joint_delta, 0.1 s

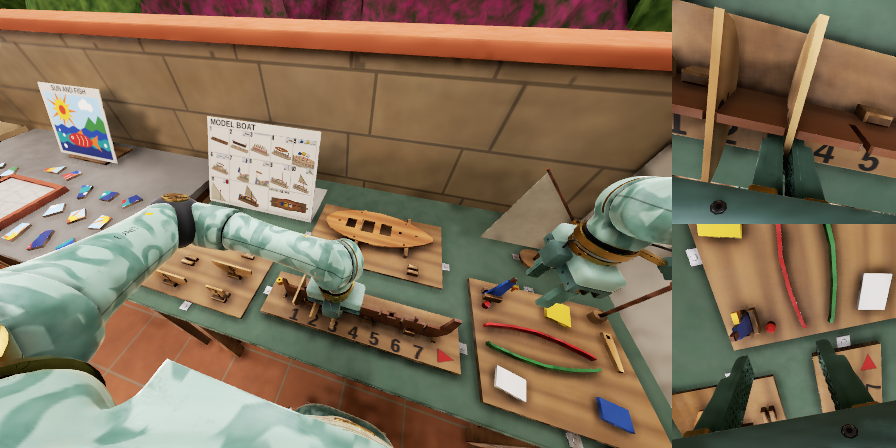R joints 98 59 -99 109 119 -99 -11, 453 -295 169, 0 0 -100, -100 -2 0, 55. L joints 70 30 -95 118 93 -103 -56, 338 85 42, 1 0 -100, 1 -100 0, 4. Torso joints 347. Base. Head 17 47. Camera 139 23 571, 65 20 -73, 29 -96 0

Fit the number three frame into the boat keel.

L500500500499500501499496 B500500500
